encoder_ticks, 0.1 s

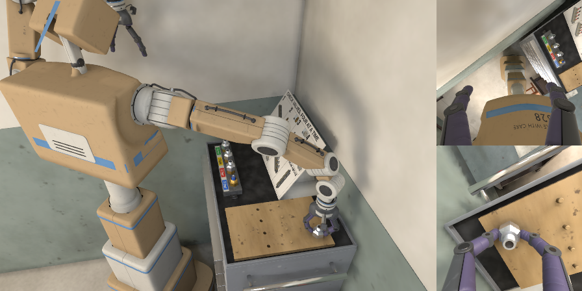R joints 51 81 -112 46 -35 32 -22, 140 -742 34, 0 0 -100, -9 100 0, 31, tips 0 -24 146, 0 24 146. L joints 166 -4 -126 86 -46 78 -82, 296 60 535, 0 0 -100, 0 -100 0, 126, tips 0 75 146, 0 -74 147. Torso joints 755. Base. Camera -552 -729 941, 69 36 -63, 42 -91 -6
2628,2966,772,2568,1652,2413,1803,31,0,-24,146,0,24,146,3940,1997,610,3031,1528,2939,1117,126,0,75,146,0,-74,147,755,0,0,2048

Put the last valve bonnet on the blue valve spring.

2631,2967,772,2570,1649,2411,1801,14,0,2,134,0,-16,125,3940,1998,610,3031,1528,2939,1116,126,0,75,146,0,-74,147,755,0,0,2048
